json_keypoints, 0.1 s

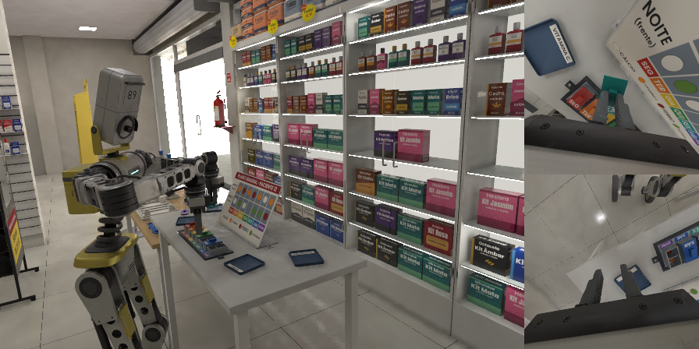R 380 -201 181, 0 0 -100, -25 97 0, 32. L 350 303 131, 0 1 -100, 92 -40 0, 13. Base. Camera 625 -1321 589, -2 98 -20, 100 1 -5
{"right": {"points": [379.7, -200.7, 300.9, 386.1, -226.1, 181.0, 373.1, -175.9, 180.9]}, "left": {"points": [349.1, 302.5, 251.0, 364.7, 296.7, 131.0, 334.5, 309.7, 131.0]}, "base": [0.0, 0.0, 0.000]}

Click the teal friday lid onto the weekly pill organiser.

{"right": {"points": [379.9, -200.8, 300.7, 386.3, -226.2, 180.7, 373.2, -176.0, 180.6]}, "left": {"points": [346.4, 237.8, 239.9, 358.0, 228.9, 120.0, 335.2, 246.1, 119.9]}, "base": [-0.2, 0.0, 0.000]}
